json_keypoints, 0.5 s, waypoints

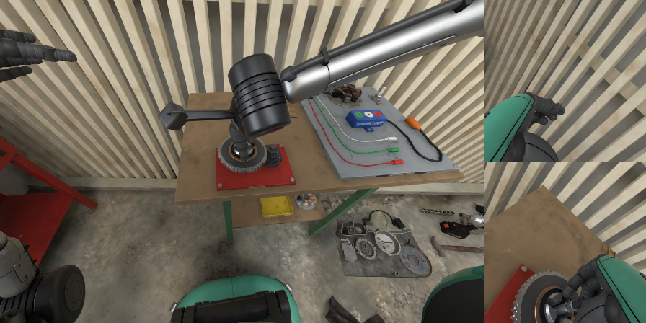R 441 -57 907, 3 -7 -100, 100 -3 4, 26, tips 14 17 124, 14 72 124, 7 44 74, -10 40 66, -21 39 60. L 531 260 1080, 75 -57 -34, -60 -80 2, 96, tips 15 12 123, 21 -106 124, 4 -106 125, -13 -107 122, -28 -104 102. Base. Camera 175 -12 1200, 60 -11 -79, -14 -99 3
{"right": {"points": [436.9, -47.8, 1026.8, 418.2, -56.1, 906.4, 463.9, -57.4, 908.1], "thumb": [14.2, 17.0, 124.5], "index": [14.3, 71.8, 124.1], "middle": [6.6, 43.6, 74.5], "ring": [-9.8, 40.2, 65.9], "little": [-21.2, 39.3, 59.6]}, "left": {"points": [441.5, 328.5, 1120.4, 496.5, 213.6, 1081.1, 566.2, 306.3, 1078.8], "thumb": [15.0, 12.0, 123.1], "index": [21.1, -105.7, 124.2], "middle": [4.0, -106.2, 125.3], "ring": [-12.6, -106.9, 121.5], "little": [-28.1, -104.4, 102.2]}, "base": [0.0, 0.0, 0.000]}

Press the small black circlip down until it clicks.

{"right": {"points": [440.8, -48.4, 1024.4, 419.6, -56.4, 903.9, 469.5, -57.8, 905.6], "thumb": [15.6, 18.4, 124.4], "index": [15.7, 82.6, 126.1], "middle": [6.5, 43.6, 74.8], "ring": [-9.7, 40.3, 65.7], "little": [-21.2, 39.5, 59.0]}, "left": {"points": [445.8, 328.7, 1118.8, 500.6, 213.9, 1079.3, 570.3, 306.6, 1076.8]}, "base": [0.2, 0.1, 0.001]}
